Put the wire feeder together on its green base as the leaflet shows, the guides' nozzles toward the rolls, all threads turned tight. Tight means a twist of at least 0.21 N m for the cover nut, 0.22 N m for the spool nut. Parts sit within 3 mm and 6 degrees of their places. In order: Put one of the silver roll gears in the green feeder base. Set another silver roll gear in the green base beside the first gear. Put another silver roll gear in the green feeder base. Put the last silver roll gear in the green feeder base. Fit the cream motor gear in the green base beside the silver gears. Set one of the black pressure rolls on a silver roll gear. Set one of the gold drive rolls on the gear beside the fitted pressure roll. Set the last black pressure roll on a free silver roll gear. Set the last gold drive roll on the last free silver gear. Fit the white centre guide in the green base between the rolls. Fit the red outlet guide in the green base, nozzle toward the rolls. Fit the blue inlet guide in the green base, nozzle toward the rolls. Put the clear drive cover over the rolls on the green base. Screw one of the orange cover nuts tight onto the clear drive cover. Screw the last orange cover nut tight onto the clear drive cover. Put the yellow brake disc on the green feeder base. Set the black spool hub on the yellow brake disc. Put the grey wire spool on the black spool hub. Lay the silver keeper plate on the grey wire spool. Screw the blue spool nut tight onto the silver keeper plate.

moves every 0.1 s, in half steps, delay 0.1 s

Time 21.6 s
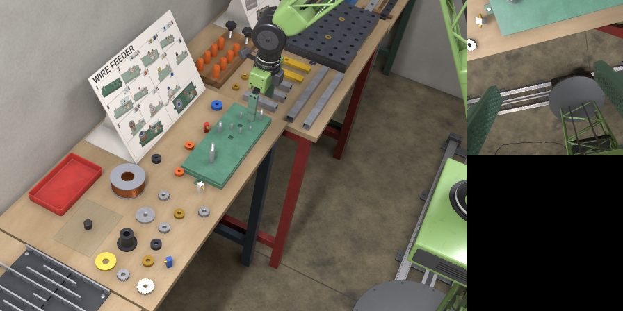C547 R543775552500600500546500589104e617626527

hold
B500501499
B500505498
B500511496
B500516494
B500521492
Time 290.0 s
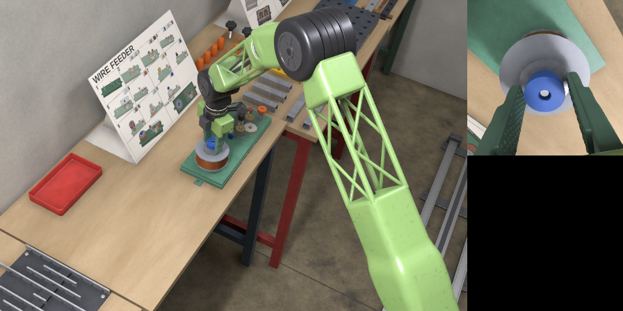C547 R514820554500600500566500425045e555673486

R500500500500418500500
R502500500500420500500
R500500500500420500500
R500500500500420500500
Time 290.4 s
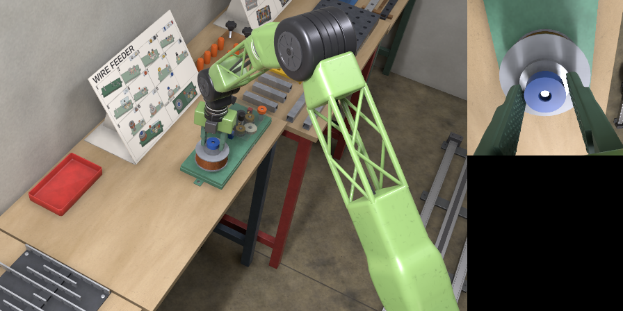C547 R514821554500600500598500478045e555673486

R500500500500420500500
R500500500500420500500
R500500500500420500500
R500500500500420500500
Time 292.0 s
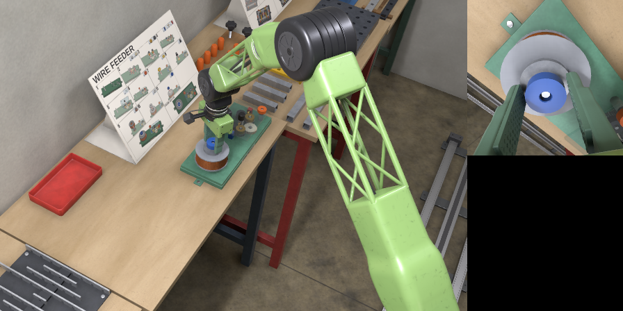C547 R514820554500600500439500579045e555673486

R500500500500464500500
hold
R500500500
hold
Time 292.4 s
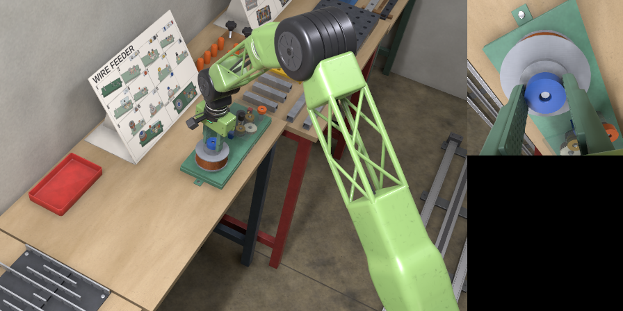C547 R514820554500600500423500564037e555673486

hold
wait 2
R500500500500524500500
R500500500500548500500
R500500500500564500500
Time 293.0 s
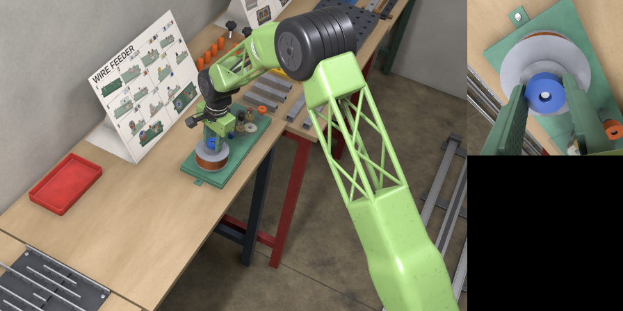C547 R514820554500600500432500573037e555673486

R500500500500576500500
R500500500500580500500
R500500500500580500500
R500500500500580500500
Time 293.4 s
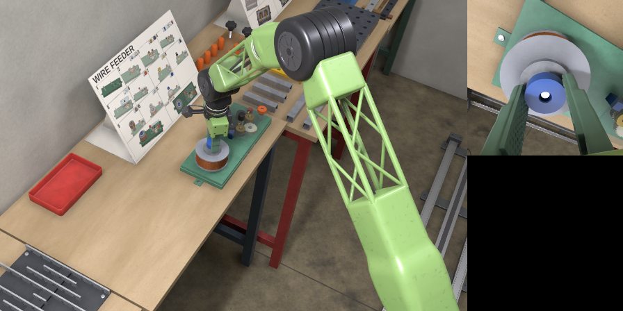C547 R514820554500600500482500598037e555673486

R500500498500580500500
R500500498500580500500
R500500498500580500500
R502500498500582500500
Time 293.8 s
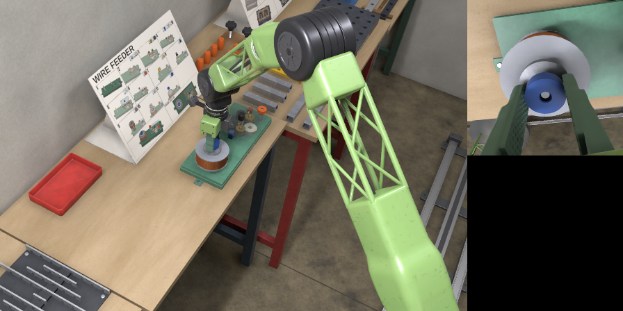C547 R514821554500600500542500591037e555673486

R500500498500582500500
R500500498500580500500
R500500498500580500500
R500500498500580500500
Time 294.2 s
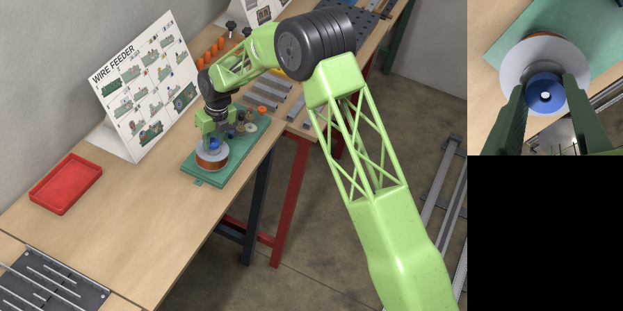C547 R514821554500600500587500550037e555673486

R500500498500580500500
R500500498500580500500
R500500498500580500500
R500500496500580500500
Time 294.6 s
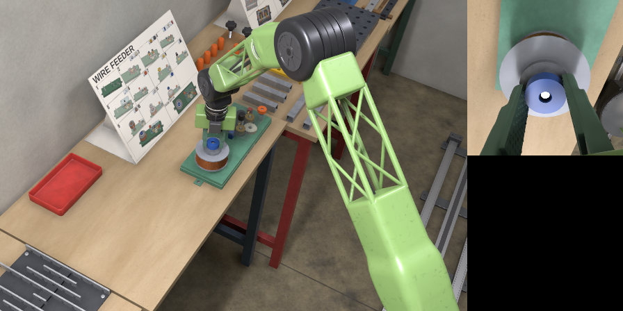C547 R514821554500600500600500491037e555673486

R498500496500580500500
R498500498500580500500
R498500498500582500500
R498500498500582500500
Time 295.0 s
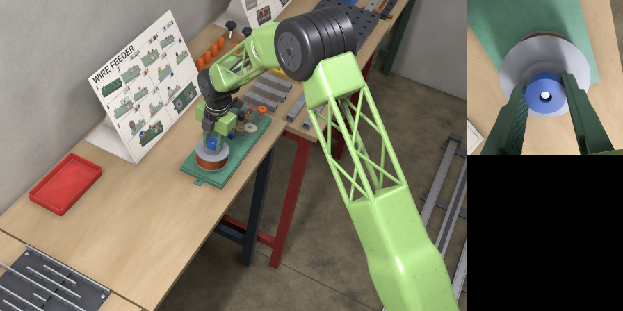C547 R514821554500600500576500435037e555673486

R498500498500580500500
R498500498500580500500
R498500498500580500500
R498500498500580500500
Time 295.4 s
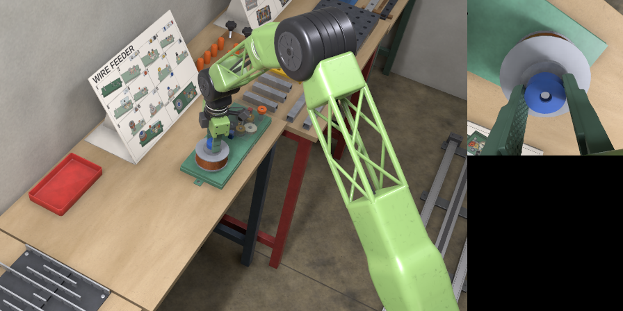C547 R514821554500600500524500403037e555673486

R498500498500580500500
R498500498500580500500
R498500500500580500500
R498500500500576500500
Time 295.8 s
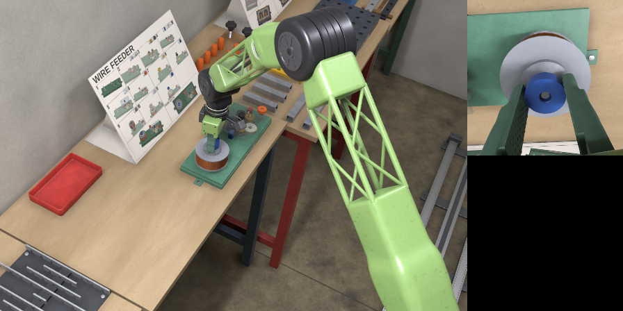C547 R514821554500600500464500407037e555673486

R498500500500566500500
R498500500500546500510
R498500500500522500508
R498500500500494500500
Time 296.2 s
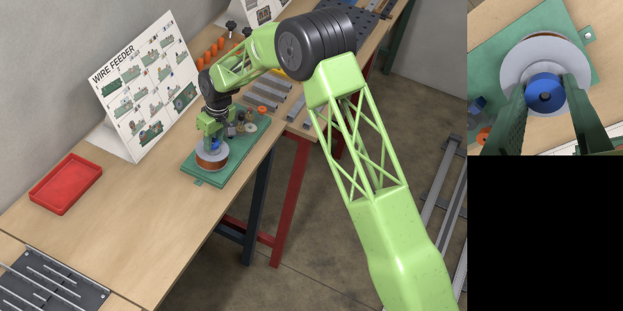C547 R514821554500600500429500430041e555673486

R500500500500466500500
R500500500500446500500
R500500500500430500500
R500500500500422500500
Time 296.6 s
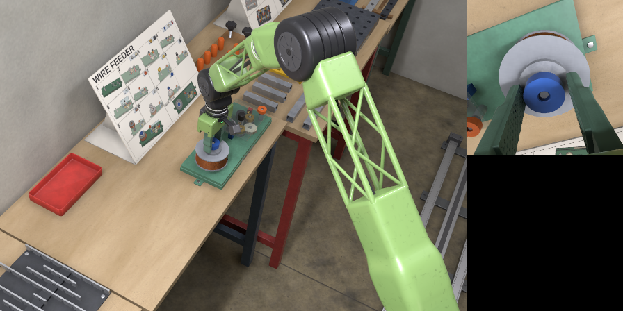C547 R514821554500600500452500412045e555673486

R500500500500420500500
R500500500500420500500
R500500500500420500500
R500500500500420500500
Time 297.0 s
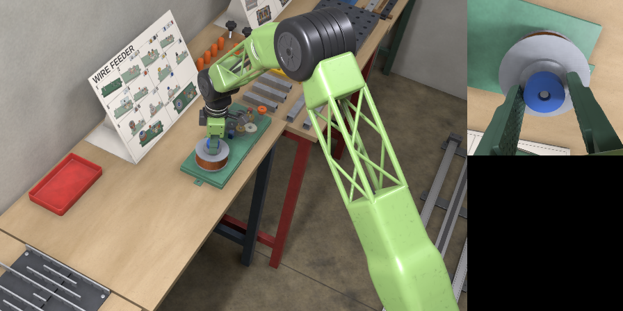C547 R514821554500600500512500401045e555673486

R500500500500420500500
R500500500500420500500
R500500500500420500500
R500500500500420500500
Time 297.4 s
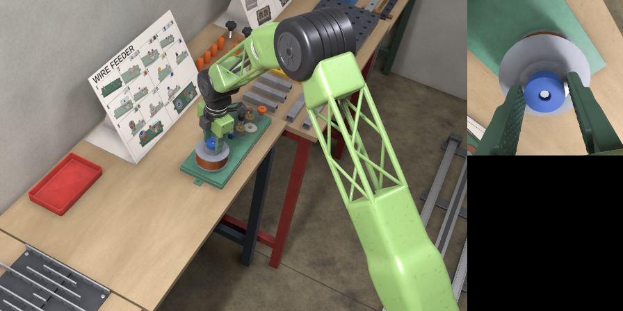C547 R514821554500600500567500425045e555673486

R500500500500420500500
R500500500500420500500
R500500500500418500500
R500500500500418500500
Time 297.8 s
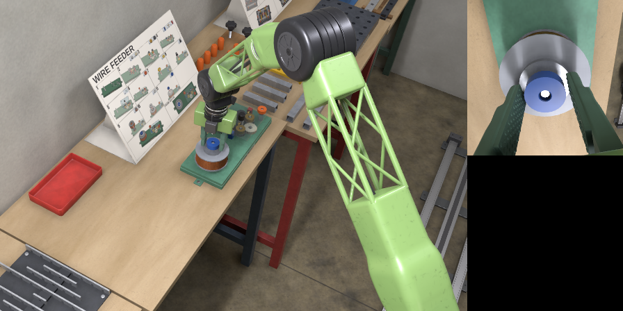C547 R514821554500600500597500478045e555673486

R500500500500420500500
R500500500500420500500
R500500500500420500500
R500500500500420500500
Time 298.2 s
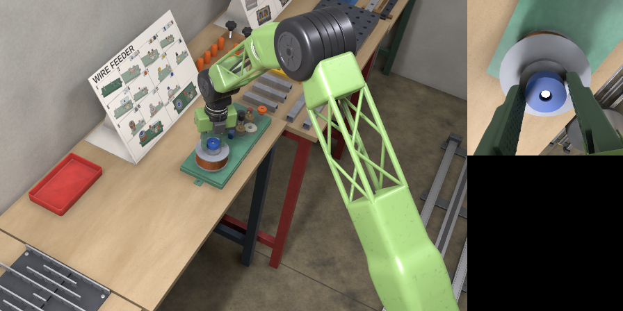C547 R514821554500600500592500539045e555673486

R500500500500420500500
R500500500500420500500
R500500500500420500500
R500500500500420498500
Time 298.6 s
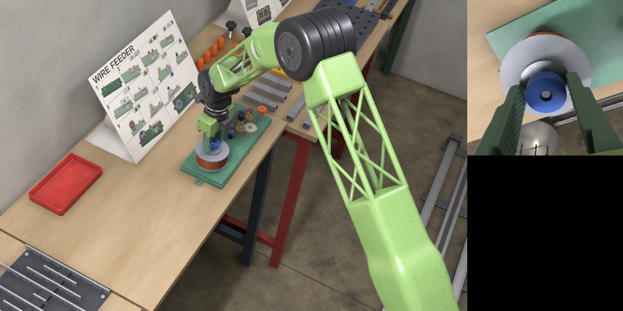C547 R514821554500600500553500585045e555673486

R500500500500420498500
R500500500500420500500
R500500500500420500500
R500500500500420500500
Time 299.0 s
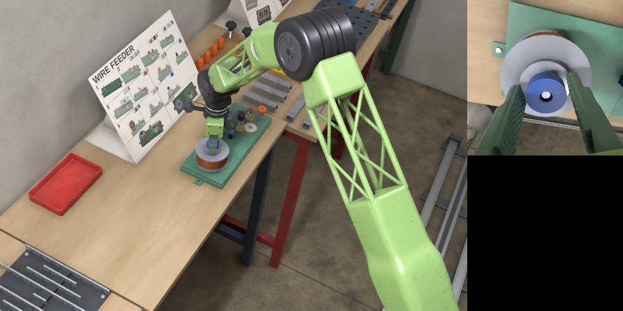C547 R514821554500600500495500600045e555673486

R500500500500420500500
R500500500500420500500
R500500500500428500500
R500500500500440500481
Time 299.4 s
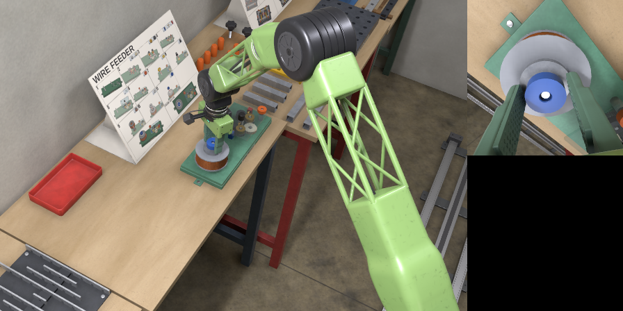C547 R514821554500600500439500579045e555673486

R500500500500464500500
hold
hold
hold
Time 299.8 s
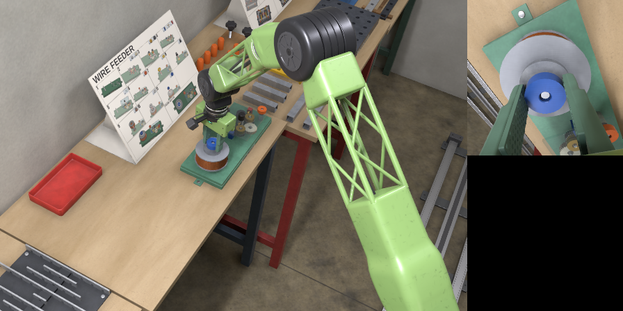C547 R514821554500600500423500564037e555673486

hold
R500500500500524500500
R500500500500548500500
R500500500500566500500
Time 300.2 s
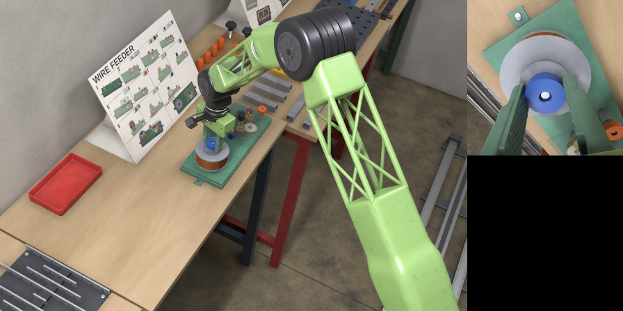C547 R514821554500600500431500573037e555673486

R500500500500576500500
R500500500500578500500
R500500500500580500500
R500500500500580500500
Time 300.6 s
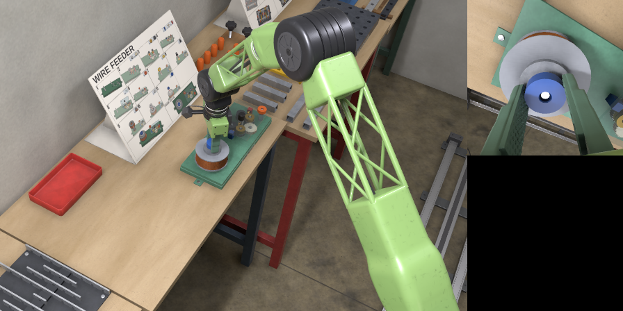C547 R514821554500600500481500598037e555673486

R500500498500580500500
R500500498500580500500
R500500498500580500500
R500500498500582500500
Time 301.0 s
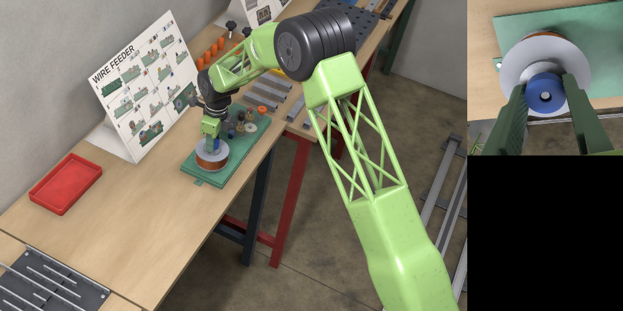C547 R514821554500600500541500591037e555673486

R500500498500582500500
R500500498500580500500
R500500498500580500500
R500500498500580500500
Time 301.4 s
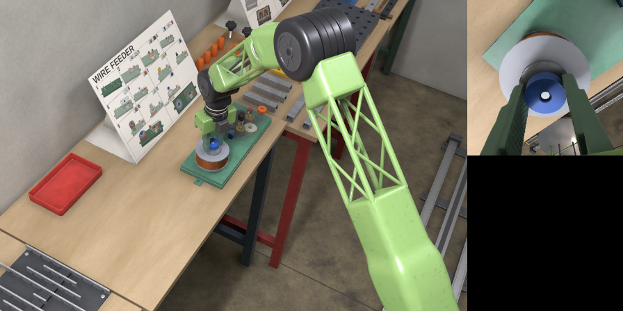C547 R514821554500600500587500550037e555673486

R500500498500580500500
R500500498500580500500
R500500498500580500500
R500500498500580500500
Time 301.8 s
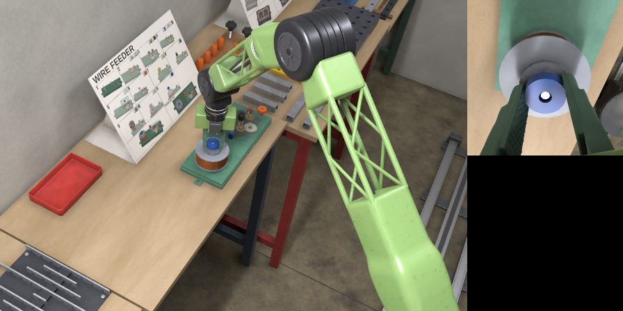C547 R514821554500600500600500491037e555673486

R498500498500580500500
R498500498500568500500
R498500498500550500500
R498500498500542500500
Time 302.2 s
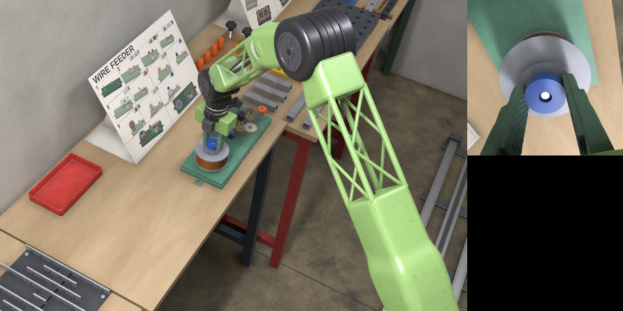C547 R514821554500600500581500441037e555673486

R498500498500542500500
R498500498500542500500
R498500498500540500500
R498500498500540500500
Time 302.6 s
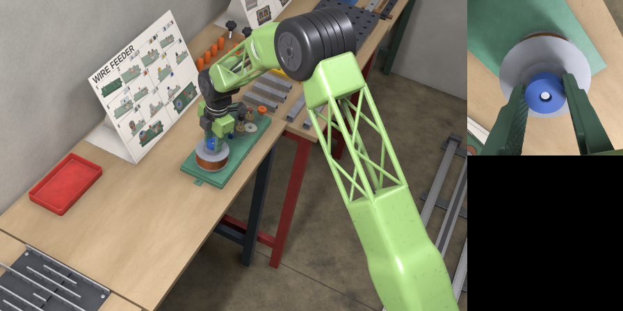C547 R514821554500600500558500419037e555673486

R498500498500540500500
R498500498500540500500
R498500498500540500500
R498500498500540500500
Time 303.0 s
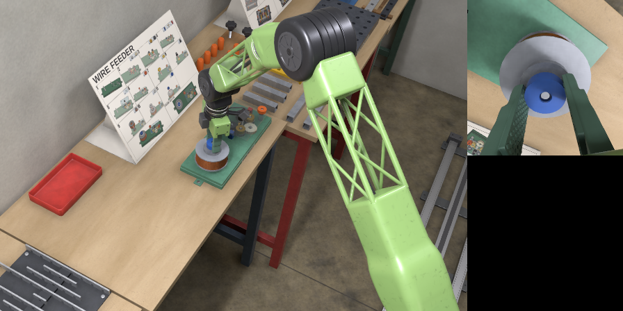C547 R514821554500600500530500405037e555673486

R498500498500540500500
R498500498500542500500
R498500498500542500500
R498500498500540500500
